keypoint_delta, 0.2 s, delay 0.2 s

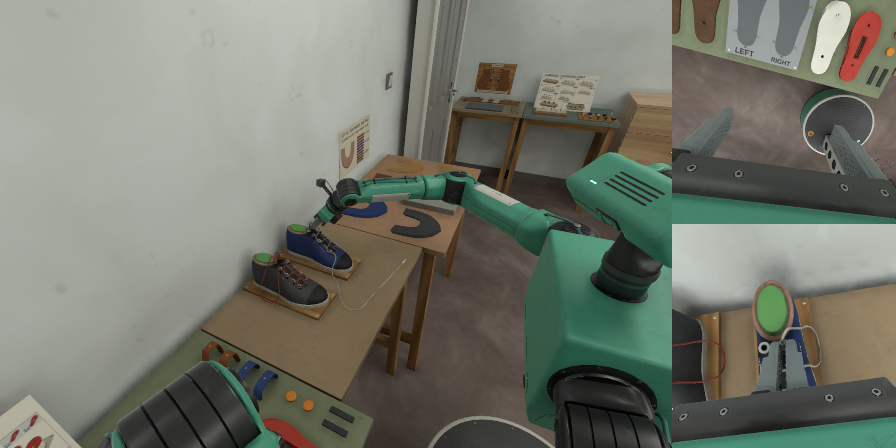R -89 673 1037, -57 77 28, 45 2 89, 5. L -102 450 117, 0 100 0, 40 0 91, 110. Base. Camera 817, -1 54 84, 100 2 0

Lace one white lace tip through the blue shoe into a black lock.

R497498502507504502503504493 L499500501500500500500500500 B500500500
